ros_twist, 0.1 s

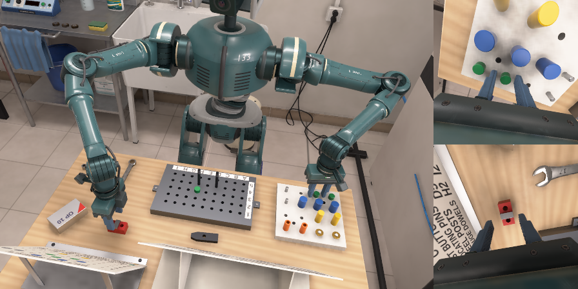R 552 -239 45, 0 0 -100, -100 0 0, 49. L 311 364 14, 0 0 -100, 19 -98 0, 35. Base. Camera 1059 107 874, -72 -9 -68, -16 99 5

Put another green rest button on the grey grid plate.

right_twist: {linear: {x: 0.000, y: 0.000, z: 0.000}, angular: {x: 0.00, y: 0.00, z: 0.00}}
right_gripper: {position: 0.049}
left_twist: {linear: {x: 0.000, y: 0.000, z: 0.000}, angular: {x: 0.00, y: 0.00, z: 0.00}}
left_gripper: {position: 0.000}
cmd_vel: {linear: {x: 0.000, y: 0.000}, angular: {z: 0.00}}
